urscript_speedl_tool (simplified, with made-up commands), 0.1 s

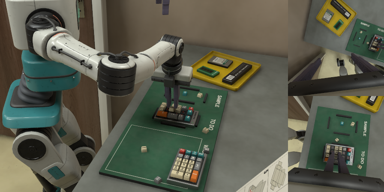R 106 708 1085, 8 97 25, 95 0 -31, 14. L 77 480 1460, 0 100 0, 15 0 -99, 128. Base. Camera 1580, 0 53 85, 100 -1 0

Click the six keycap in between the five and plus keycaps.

right: speedl(in_tool([-0.011, -0.001, 0.038, 0.00, 0.00, 0.00]), a=5)
right: rq_move(239)
left: speedl(in_tool([0.000, 0.000, 0.000, 0.00, 0.00, 0.00]), a=5)
left: rq_move(0)
set_base([0.000, 0.000, 0.00])
